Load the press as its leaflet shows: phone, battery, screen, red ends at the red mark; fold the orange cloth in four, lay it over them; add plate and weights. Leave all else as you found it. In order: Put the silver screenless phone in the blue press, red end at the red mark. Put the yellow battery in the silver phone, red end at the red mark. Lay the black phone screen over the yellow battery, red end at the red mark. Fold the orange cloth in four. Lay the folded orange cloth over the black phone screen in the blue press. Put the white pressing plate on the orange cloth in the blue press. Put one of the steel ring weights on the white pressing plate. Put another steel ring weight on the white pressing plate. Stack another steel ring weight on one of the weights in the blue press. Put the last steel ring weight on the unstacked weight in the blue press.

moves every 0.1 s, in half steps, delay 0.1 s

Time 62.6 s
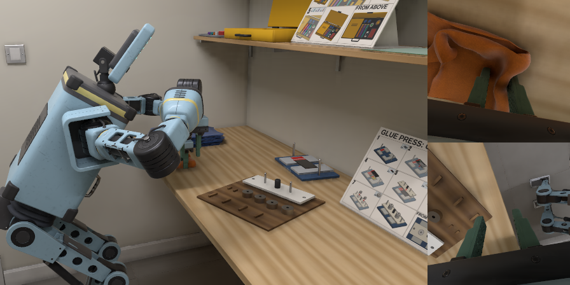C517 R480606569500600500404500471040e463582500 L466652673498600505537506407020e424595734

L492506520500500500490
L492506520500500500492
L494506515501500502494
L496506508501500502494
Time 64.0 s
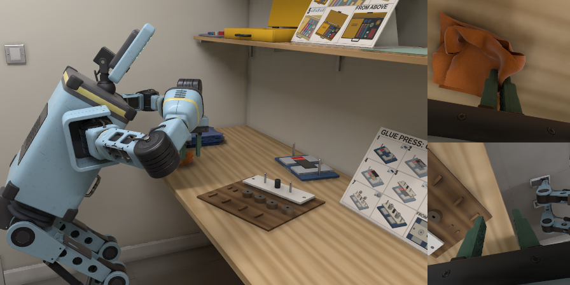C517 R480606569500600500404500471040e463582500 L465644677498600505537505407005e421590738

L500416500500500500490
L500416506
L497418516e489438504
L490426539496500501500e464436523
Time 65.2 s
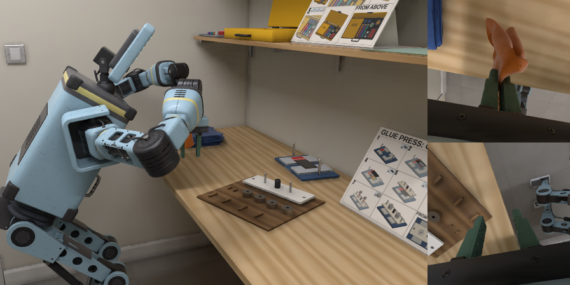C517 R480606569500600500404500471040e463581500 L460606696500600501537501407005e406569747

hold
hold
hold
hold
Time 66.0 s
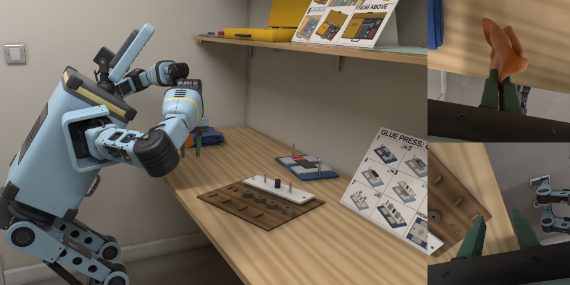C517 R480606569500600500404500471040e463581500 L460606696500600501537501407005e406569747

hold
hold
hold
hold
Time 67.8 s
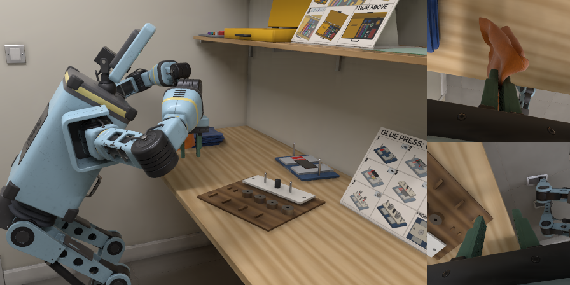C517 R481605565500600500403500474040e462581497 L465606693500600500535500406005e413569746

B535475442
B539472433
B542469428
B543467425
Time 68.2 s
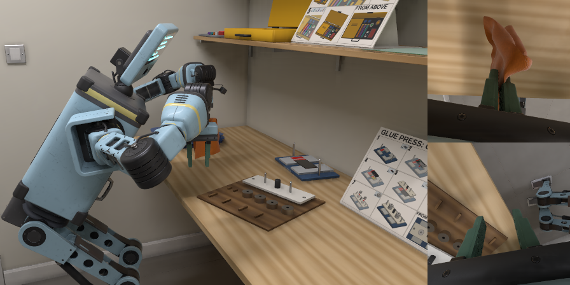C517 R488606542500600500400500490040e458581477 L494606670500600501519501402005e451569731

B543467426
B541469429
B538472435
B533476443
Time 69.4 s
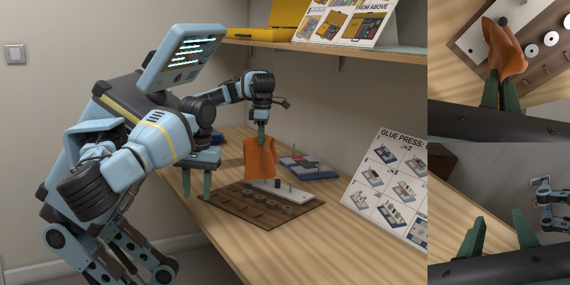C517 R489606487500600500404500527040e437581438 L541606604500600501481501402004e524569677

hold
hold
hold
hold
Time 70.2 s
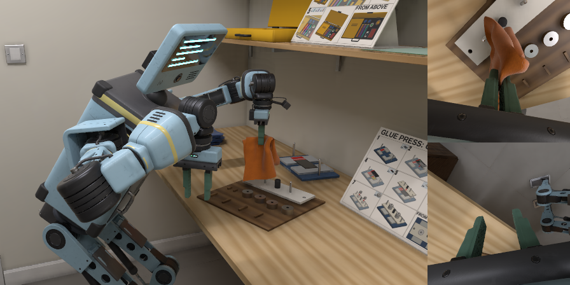C517 R489606487500600500404500528040e438581438 L541606604500600501481501402004e524569677

hold
hold
L515504524500496500500
L531506553500492500500
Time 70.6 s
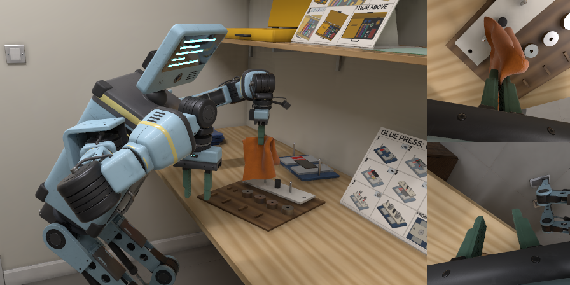C517 R489606487500600500404500527040e438581438 L541606604500600501481501402004e524569677

L547510581500488500500
L557512599500486500500
L562514606500484500500e466518560
L563514607499484498500e467512552
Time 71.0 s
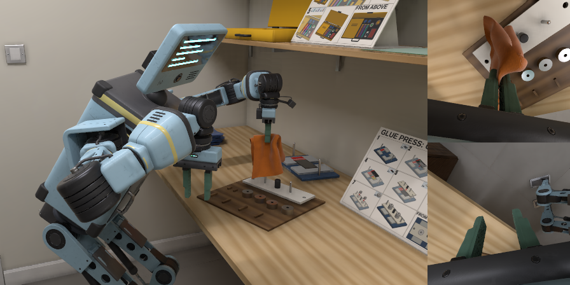C517 R489606487500600500404500527040e438581438 L551608619500600501489500401004e519573687

L562512606499484498500e469510545
L563512607502484499500
L564514607502484499500
L562514606500484500500
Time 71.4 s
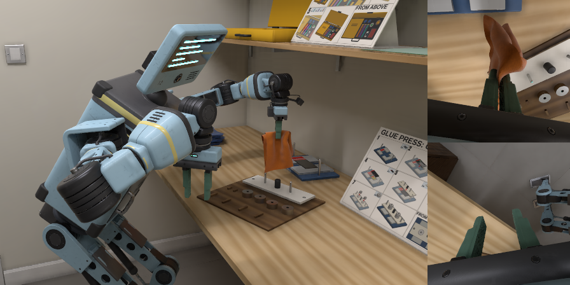C517 R489606487500600500404500528040e438581438 L564611642500600500501500400004e513576697

L562514606499484498500
L563514607501484497500
L564512605501484497500
L560512600502484499500e510496486
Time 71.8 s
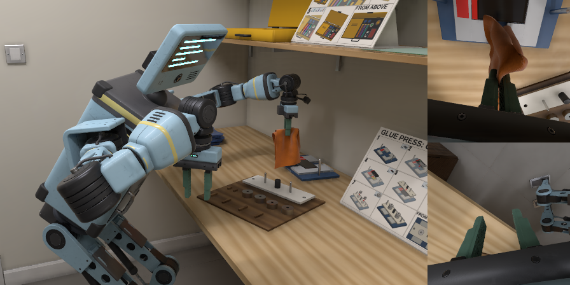C517 R489606487500600500404500528040e438581438 L578614665500600500513500401005e511578699

L554512587502486499500e516494480
L547508575501488497500e519492474
L536508555501492497500
L525504540502494499500
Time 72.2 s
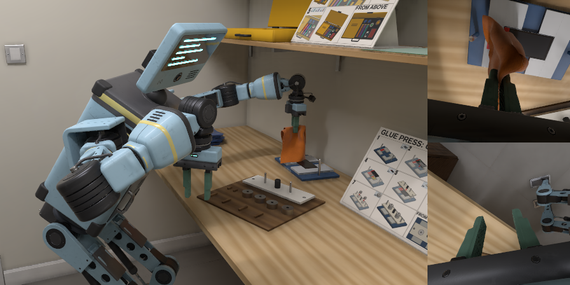C517 R489606487500600500404500527040e437581438 L589616685499600499524500403005e514577695

L515500518
hold
hold
hold
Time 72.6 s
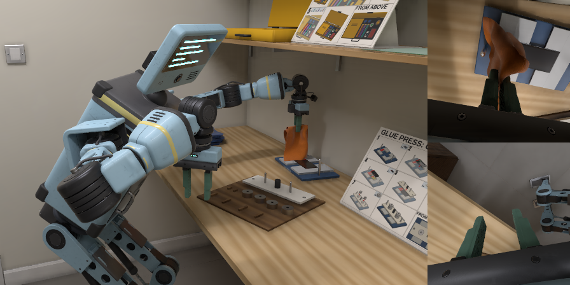C517 R489606487500600500404500528040e438581438 L592617690500600500526500403005e517577692

hold
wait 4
L504488511
L507476521499498498500
L509474520
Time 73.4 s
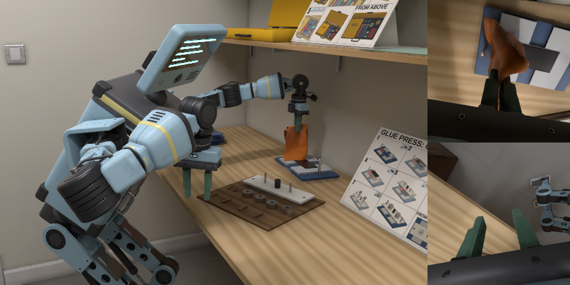C517 R489606487500600500404500527040e438581438 L593616691500600500526500403005e517576691

L507482514
L503490508
hold
hold
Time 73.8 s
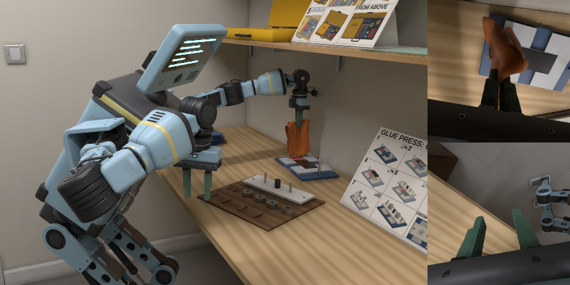C517 R489606487500600500404500528040e438581438 L594612694501600500527500404005e519574689

hold
hold
hold
hold
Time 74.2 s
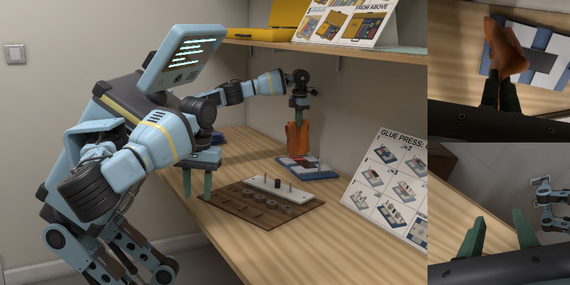C517 R489606487500600500404500527040e438581438 L594612694501600500527500404005e518574689

hold
hold
hold
hold
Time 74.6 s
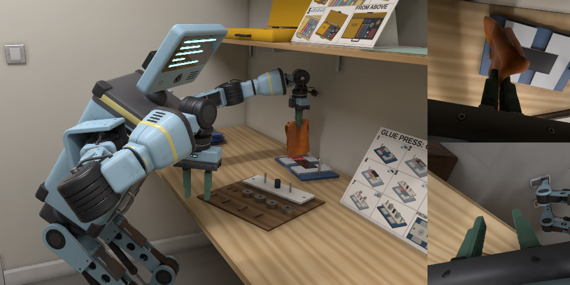C517 R489606487500600500404500528040e438581438 L594612694500600500527500404005e518574689

hold
hold
hold
hold
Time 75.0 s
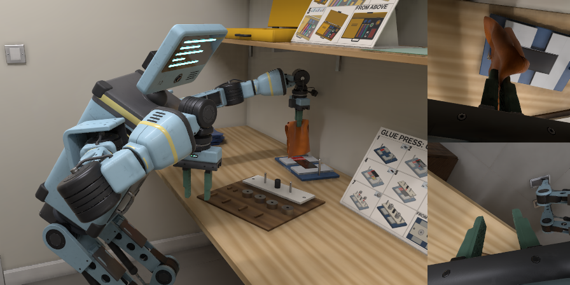C517 R489606487500600500404500528040e438581438 L594612694500600500527500404005e518574689

L506510481
L510518463
L514524449
L516524442
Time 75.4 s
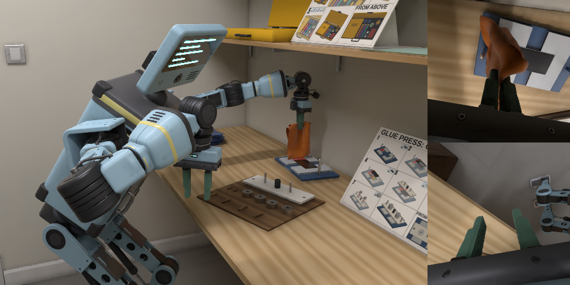C517 R489606487500600500404500528040e438581438 L595614689500600500527500404005e519575688

L515528440
L516530442498500501500
L515538446
L513544451
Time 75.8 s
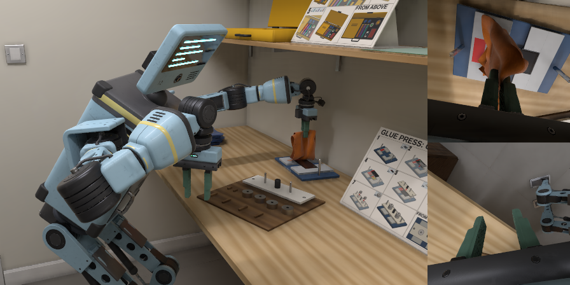C517 R489606487500600500404500528040e438581438 L599621676500600500527500404005e522578684

L510548454
L509546459500500500500
L508548463
L510548467
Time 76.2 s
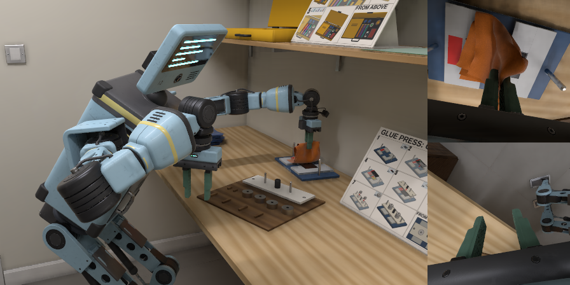C517 R489606487500600500404500527040e438581438 L601631667500600500527500404005e524582680

L507546472
L505540477
L505534483
L504530488500500500540
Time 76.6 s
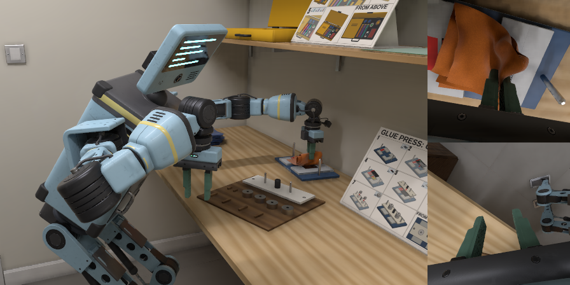C517 R489606487500600500404500527040e438581438 L602639661500600500527500404005e526587677

L504516488
L504504486
L504498486
L504498488
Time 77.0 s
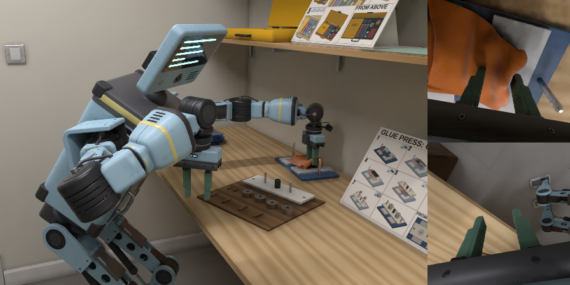C517 R489606487500600500404500528040e438581438 L603643658500600500527500404044e527588675

L504498488
L502500489
L501500491
hold
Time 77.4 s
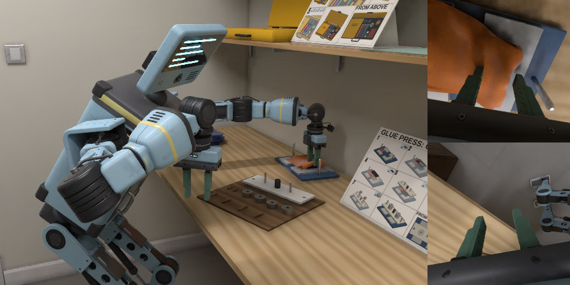C517 R489606487500600500404500528040e438581438 L604643656500600500527500404045e528588672

hold
hold
L500472500
L497446497
L479438477500494500500
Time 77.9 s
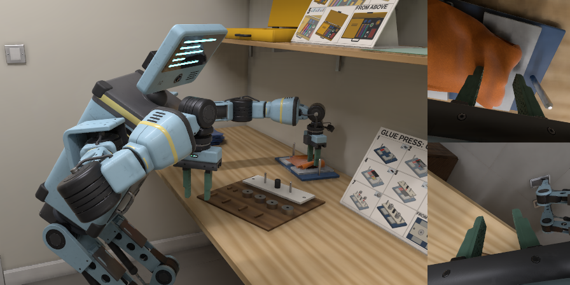C517 R490606487500600500404500528040e438581438 L604641656500600500527500404045e528587672

L458450453500488500494
L440470430500482500500
L424490414501478502500
L417498406499474503500
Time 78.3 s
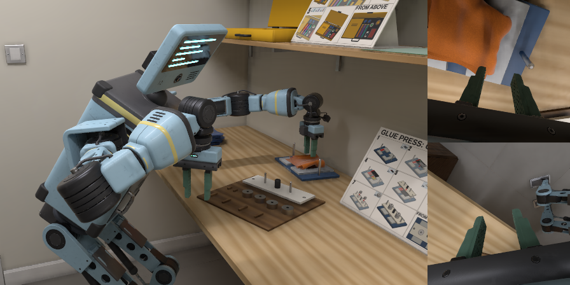C517 R489606487500600500404500527040e438581438 L596631647501600500534500406039e525583678

L413500403498474501500e493498515
L413500401498474501500e500492500
L413500401499474503500
L413500403499474503500
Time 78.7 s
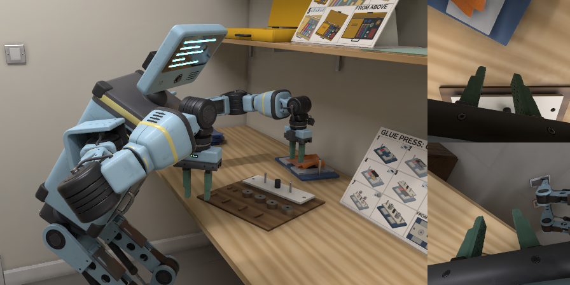C517 R489606487500600500404500528040e438581438 L578630627501600500551500414039e524583682

L417504408501476502500
L433510424501480502500
L448520442499484503500
L472528467
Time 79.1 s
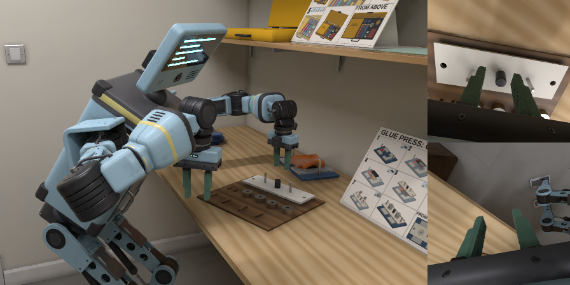C517 R489606487500600500404500528040e437581438 L561631608501600501565500424039e526583676

L490530489
L499522498
hold
hold
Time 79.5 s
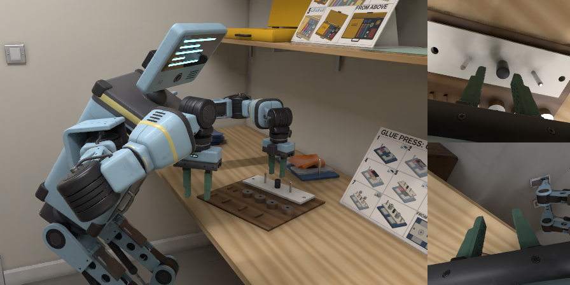C517 R489606487500600500404500527040e437581438 L557636604500600500568500427039e527586675

hold
L503512497501500497500
L506526494
L506534494
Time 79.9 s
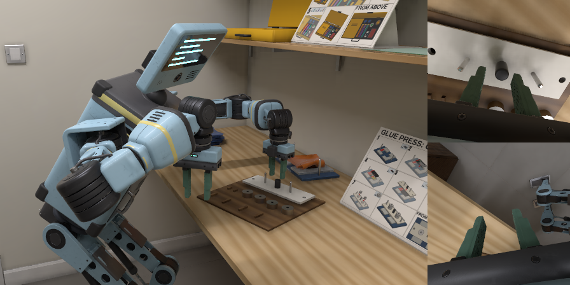C517 R489606487500600500404500527040e437580438 L557638603501600501568500427039e527586674

L503532497
L500528500
L500522500
L500512500
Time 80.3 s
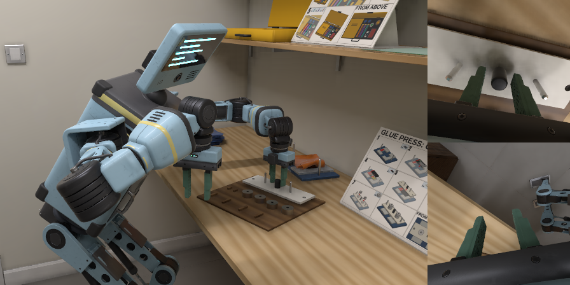C517 R489606487500600500404500527040e437581438 L558645603501600501568500427039e527589673

hold
hold
L500500500500498500462
hold
hold
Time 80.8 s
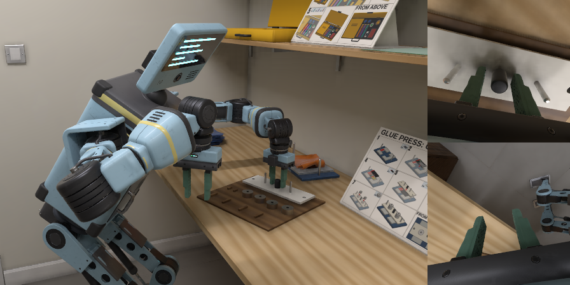C517 R489606487500600500404500527040e437581438 L558646603501600501569500427039e527590673

hold
hold
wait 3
L503476503500502500500e501480502
L508452512500504500500
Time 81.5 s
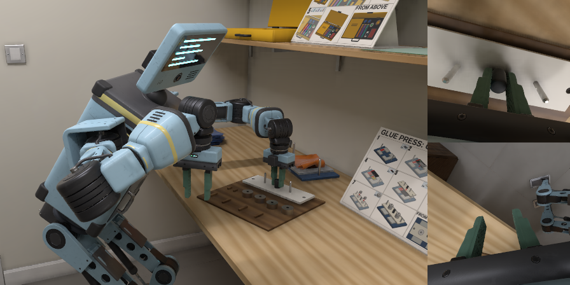C517 R489606487500600500404500528040e437581438 L558646602501600501569500427021e527590673

L528446543500508500500
L546456577500516500500
L559462596500520500500
L562464599500520500500
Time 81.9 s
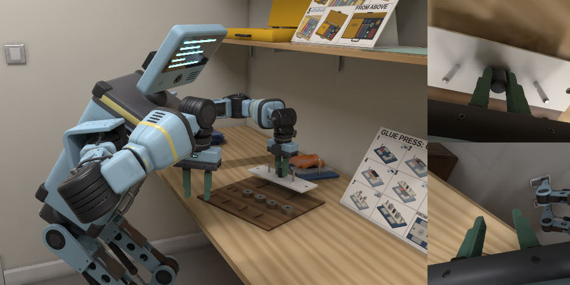C517 R489606487500600500404500528040e438581438 L564636611501600501563500423021e525585678

L562464599500520500500
L562464599500520500500
L561464602500520500500e486480520
L561466602500520500500
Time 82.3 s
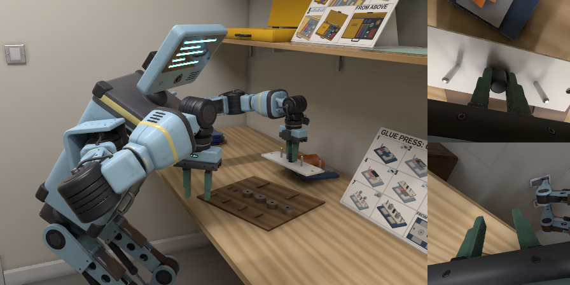C517 R489606487500600500404500528040e438581438 L577629633500600500551500414021e522583686

L560466600501520497500
L559468598502522499500
L557466592502520499500
L552472584502518499500
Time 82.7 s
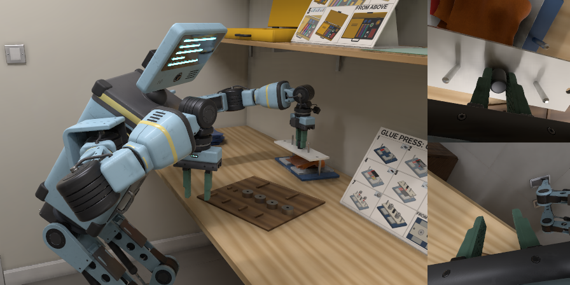C517 R489606487500600500404500527040e437580438 L590622654500600500537500407021e521579686

L539496563501512497500
L525520540501508497500
L513532519502504499500
L506528504
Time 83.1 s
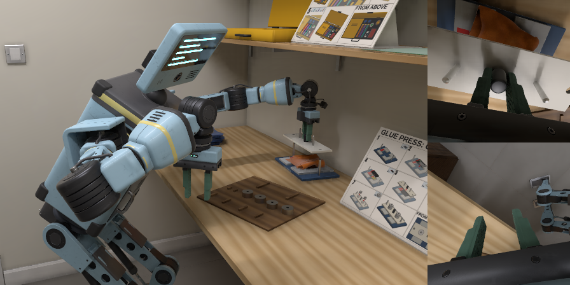C517 R489606487500600500404500528040e437580438 L598621668500600500527500404021e523578682

L500516500
L500504500
hold
L499498498
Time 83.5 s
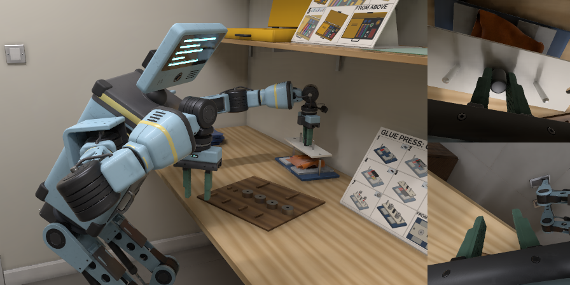C517 R489606487500600500404500527040e437580438 L599625669500600500527500404021e523580682

hold
hold
L500502500
L498508501498498501500
L497510499
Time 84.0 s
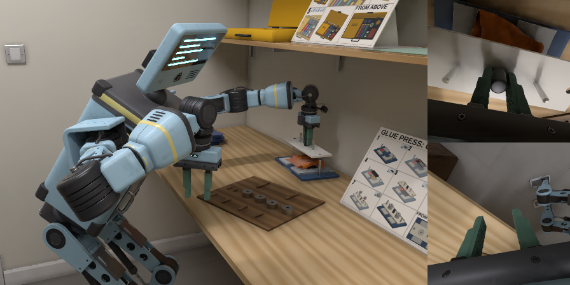C517 R489606487500600500404500527040e437580438 L599626669500600500527500404021e524580682

L497510499
L500510500
L500510500
L500510500
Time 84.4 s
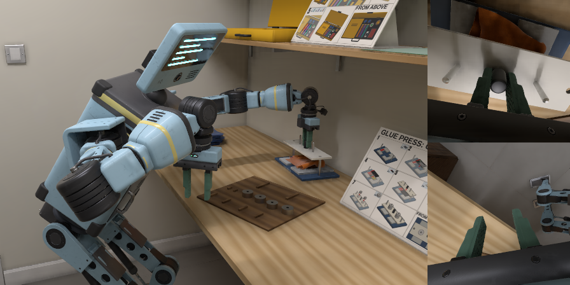C517 R489606487500600500404500527040e437580438 L599628669500600500528500404021e523582682

L500506500
hold
hold
hold
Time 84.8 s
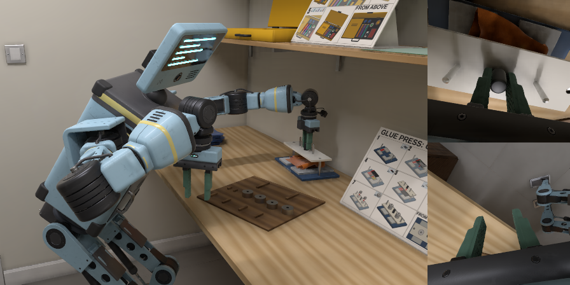C517 R490606487500600500404500528040e437580438 L599630669500600500527500404021e523583682

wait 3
L497498499
hold
hold
L498518501
L498536501
